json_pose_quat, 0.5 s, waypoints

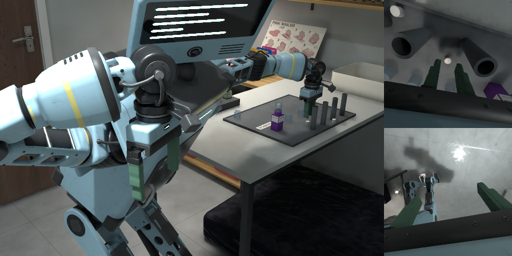R 268 -360 338, 0 0 -100, 0 -100 0, 110. L 298 826 58, 0 0 -100, -31 -95 0, 29. Base. Camera 644 -943 736, -42 82 -40, 89 46 0
{"right": {"position": [0.268, -0.360, 0.338], "rotation": [0.000, -1.000, 0.000, -0.001], "gripper": 0.110}, "left": {"position": [0.298, 0.826, 0.058], "rotation": [0.001, 0.988, -0.155, -0.002], "gripper": 0.029}, "base": [0.000, 0.000, 0.000]}

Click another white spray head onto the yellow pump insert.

{"left": {"position": [0.298, 0.826, 0.029], "rotation": [0.000, 0.988, -0.155, -0.002]}}
